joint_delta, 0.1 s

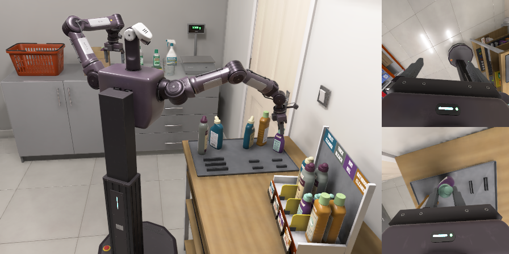R joints -49 126 -7 58 -37 38 -12, 453 -723 141, 8 -19 -98, -93 -36 0, 34. L joints -5 145 18 100 -84 55 115, 415 357 413, 0 0 -100, 0 -100 0, 110. Torso joints 859. Base. Camera -1231 -803 959, 83 32 -45, 37 -93 3

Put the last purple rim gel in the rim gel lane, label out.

R498500501499501501500496 B500500500
